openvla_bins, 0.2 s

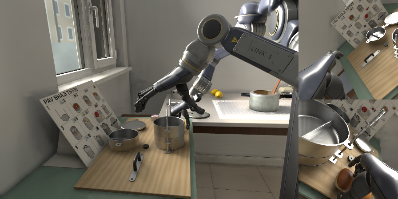R 144 135 1025, 5 97 25, -99 1 17, 51, tips 15 2 125, 15 92 125, 6 44 74, -10 40 66, -22 39 60. L 57 40 568, 5 97 25, 94 4 -34, 96, tips 15 36 106, 21 -130 107, 4 -131 108, -13 -131 104, -31 -125 83. Base. Camera 429, -5 -97 -25

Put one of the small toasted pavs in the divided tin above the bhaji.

128 128 128 128 128 128 132 128 130 128 128 125 128 128 128 128 128 128 128 128 128 128 128 128 128 128 128 128 255 128 128 128 128 128 128 128 128 128 128 128 128 128 128 128 128 128 128
